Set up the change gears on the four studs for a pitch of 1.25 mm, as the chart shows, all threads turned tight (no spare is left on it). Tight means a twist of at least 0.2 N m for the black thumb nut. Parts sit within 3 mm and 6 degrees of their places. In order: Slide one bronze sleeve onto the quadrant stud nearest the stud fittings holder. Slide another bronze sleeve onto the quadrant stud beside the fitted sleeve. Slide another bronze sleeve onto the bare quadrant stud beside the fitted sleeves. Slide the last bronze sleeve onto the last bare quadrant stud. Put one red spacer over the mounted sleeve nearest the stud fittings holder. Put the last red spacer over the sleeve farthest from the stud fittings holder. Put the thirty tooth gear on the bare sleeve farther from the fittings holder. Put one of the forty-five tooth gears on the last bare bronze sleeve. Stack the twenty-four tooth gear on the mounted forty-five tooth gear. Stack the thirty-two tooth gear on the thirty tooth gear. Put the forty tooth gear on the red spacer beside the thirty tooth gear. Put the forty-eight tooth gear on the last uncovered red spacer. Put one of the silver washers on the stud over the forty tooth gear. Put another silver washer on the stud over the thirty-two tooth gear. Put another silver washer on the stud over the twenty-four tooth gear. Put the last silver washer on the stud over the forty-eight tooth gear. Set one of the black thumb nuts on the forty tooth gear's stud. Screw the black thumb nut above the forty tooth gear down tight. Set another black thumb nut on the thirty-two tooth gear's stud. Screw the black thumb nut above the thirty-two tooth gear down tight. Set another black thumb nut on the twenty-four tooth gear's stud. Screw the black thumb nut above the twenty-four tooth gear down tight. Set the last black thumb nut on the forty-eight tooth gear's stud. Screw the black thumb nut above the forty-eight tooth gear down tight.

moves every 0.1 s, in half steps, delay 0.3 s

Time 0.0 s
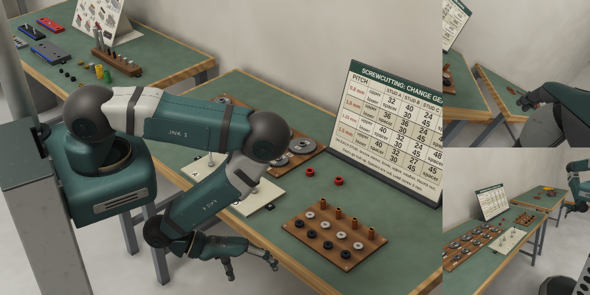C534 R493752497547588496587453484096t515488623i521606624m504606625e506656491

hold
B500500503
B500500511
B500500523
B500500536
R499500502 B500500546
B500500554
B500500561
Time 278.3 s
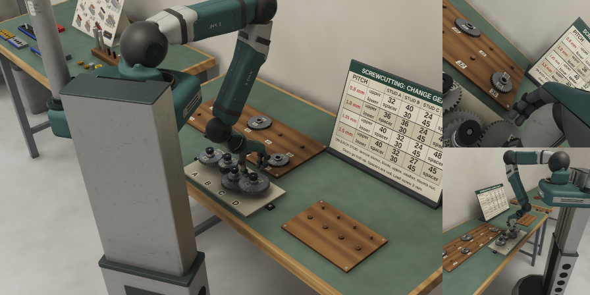C534 R498773622502600501582498557034t516522624i524570625m506570625e510643626

hold
hold
hold
R495500511500494500500
R484502523500488500500
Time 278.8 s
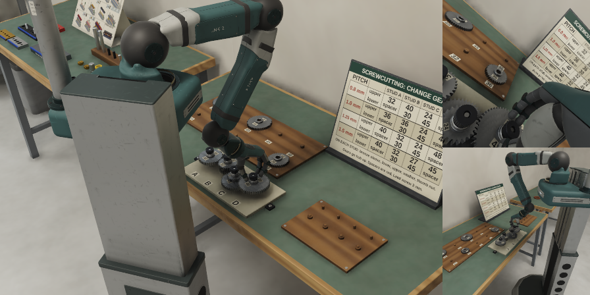C534 R498773616502600501586498550032t515524624i524570625m506570625e513645621

R468502520500486500500
R460500505500490500500
R487500480500504500500
R520500459500520500500
R533500443500528500500m499497499
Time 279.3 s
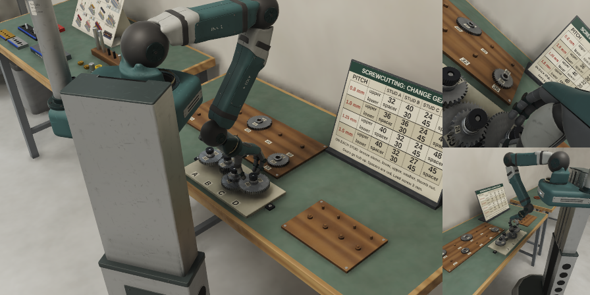C534 R494774619502600501583498556032t515524624i524570625m506570625e510646626

R529500441499528502500m498491498
R541500480499514502500
R554500527500500500500i499493499m500499499
R527500545498488499500i500498500m500501500
R488500543498482499500
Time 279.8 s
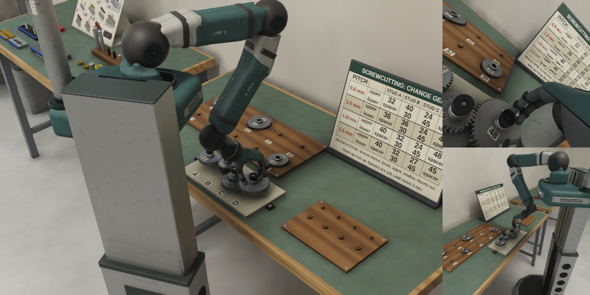C534 R497773610502600501590498543035t515524624i525575626m506571625e516648615

R476500544500480500500i500501500
R473500545502482501500t510504500i500501500
R456500521503486499500t512510500
R443500485t508511499
R471500459500506500500t501503500
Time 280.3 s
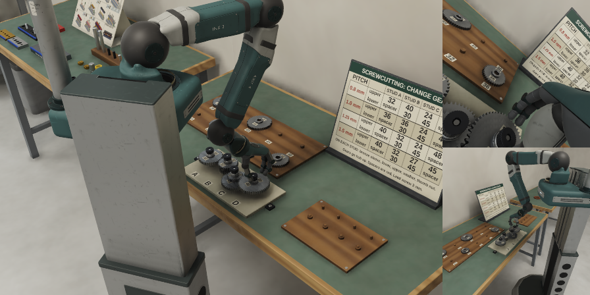C534 R500774619501600500585499553040t506515624i524570625m506570625e513643622

R513500451500520500500t498499500
R529500443499528502500
R530500444499528502500t498498500m499491498
R543500481i498493499m500494499
R553500524500500500500i498493499m500499500
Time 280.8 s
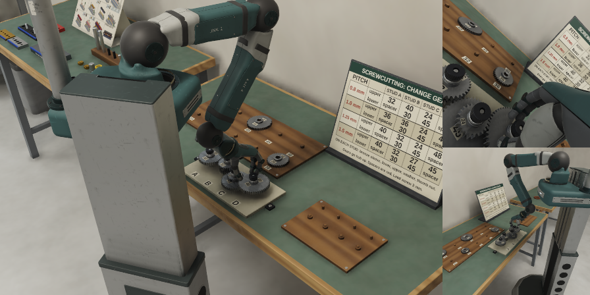C534 R494773616502600501585497552035t517525624i524570625m507578627e512648623

R524500546498488499500i499498500
R488500546498482499500
R476500544500480500500i500501500
R476500544502482501500t511504501
R474498525503490499500t517508501
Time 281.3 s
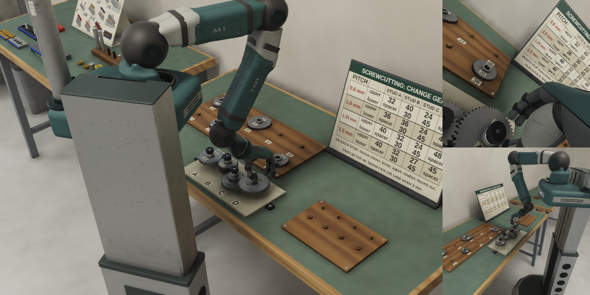C534 R503774615501600501589498546033t512522624i523570625m506570625e516643617

R475500496t513512500
R491500469500508500500t503504500
R512500459500514500500t498498500i500502500m500502500
R512500475493500496500
R504500496487480491500t497497500m500502500
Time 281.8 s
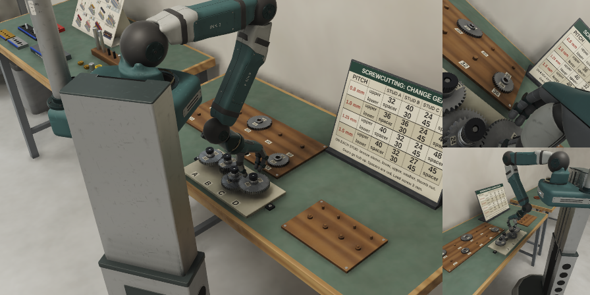C534 R496774622502600501582498556032t518523624i523570625m506570625e510645626

R498500504484472488500
R496500503485470486500
R496500500485470486500
R495500502485470486500
R496500503486470484500
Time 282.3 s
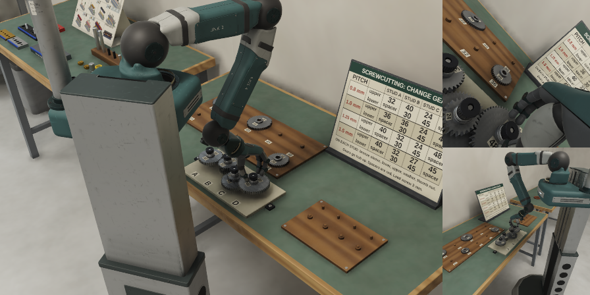C534 R498774616508599493578498562036t516522624i523572625m506572625e513645622

R496502503487470480500
R496502500487470480500
R496502500487472480500
R496502500490474479500
R496502500492478480500
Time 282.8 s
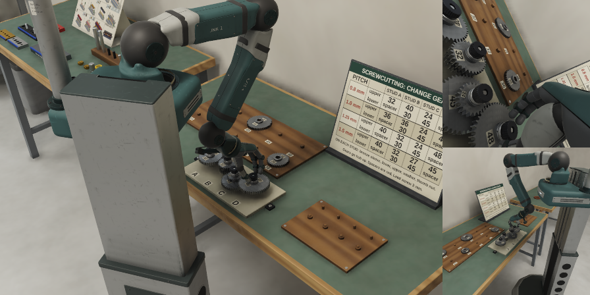C534 R498773616526595484557498582036t515522624i523572625m506572625e510648625

R497500501495488488500
hold
R500500500500500500500
Rt500505500i500496500m500495500
hold
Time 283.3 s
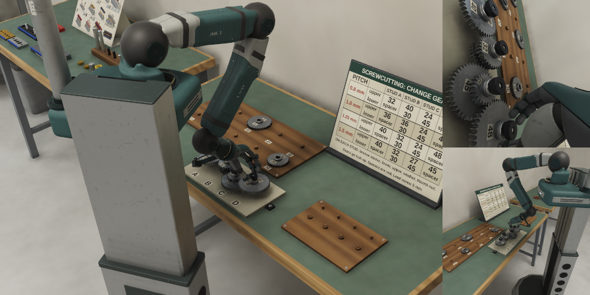C534 R497774616545588483538498593036t515522624i523572625m506572625e508654628

Rt500505500m500495500
Rt500504500i500496500m500495500
Rt500504500m500495500
Rt500499500i500496500m500495500
Ri500496500m500499500
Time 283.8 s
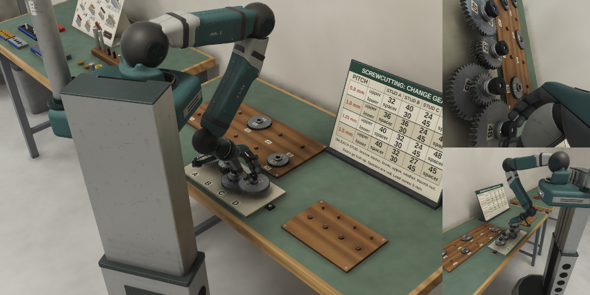C534 R497774616545588483538498593027t515526624i523568625m506567625e508654628

hold
Rt500509498m500496498
Rt502524493i499492497m499489495
Rt504535486i498485494m499483492
Rt504537483i497483493m499482491
Ri497483494
R502498501504508506500t505536484m499482492
R504496500506516514500
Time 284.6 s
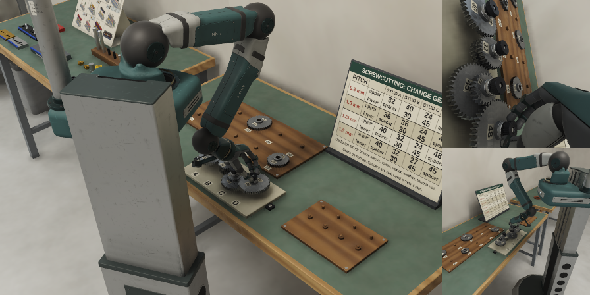C534 R497774616545588483538498593019t515529624i524563625m506562625e508654628

R504496500507520517500
R504498500510522516500
R505496498510524516500
R505496498510524516500
R504496500512526517500
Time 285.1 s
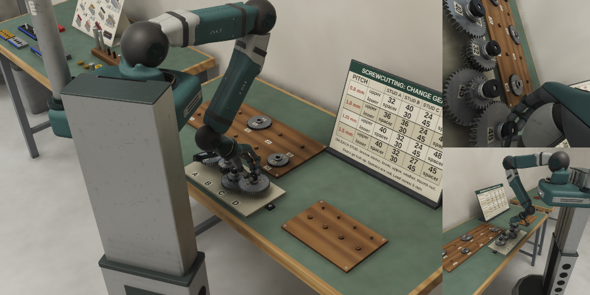C534 R497774616534593483548498588018t513529624i523563625m504562625e509651627

R504496500513526515500t509536483
R505498498513526513500
R505496498513528513500
R505496498513528513500t512536484
R504498497513528513500
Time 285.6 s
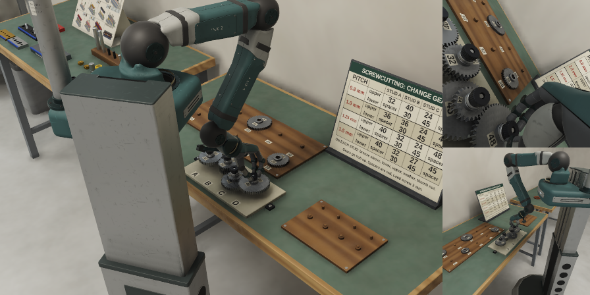C534 R498774616516598488567498574017t509530624i523562625m504561625e511647625

R504498497514530512500t514536483
R504498497517530511500
R504498497517530511500
R504498496518530509500
R503500495518530509500t515536483i498484493
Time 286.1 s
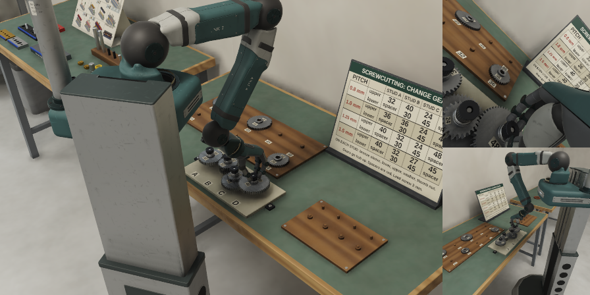C534 R498774616503600499584498554016t508530623i523562625m504561625e513645622

R502500496519528507500
R504500497519528507500
R504500497520528505500i496483493
R502500496519526503500
R502500496519526503500t517535483i495482492
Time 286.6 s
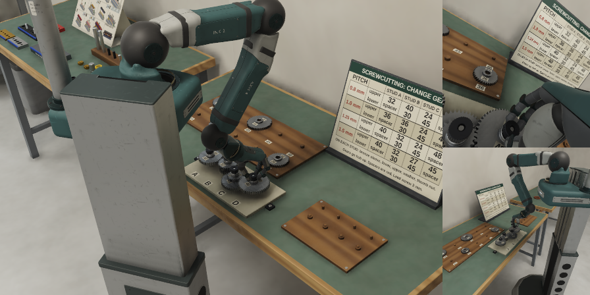C534 R498774616497599515595498530015t509532623i525562625m503561625e514648619

R502500496521526504500
R501500498519522503500
R502500501513514500500
hold
Rt518535483
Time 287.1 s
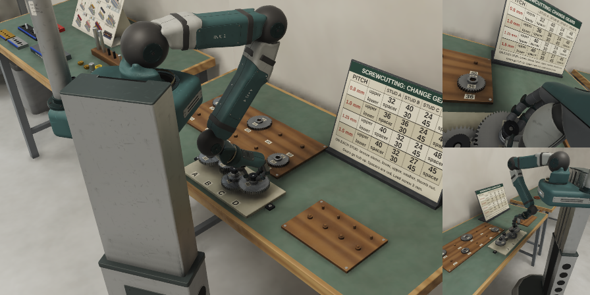C534 R498773615499594533600498507015t509532623i523563625m503560624e515653616

hold
Rt514527490i498485494m501487494
Rt506509498i499495499m501496499
Rt500499500i500501500m500501500
Rt500497500i500503500m500503500
Rt501496500i500505500m499504500
Rt505490500i500510500m501510500
Rt508490501i501506500m502511500
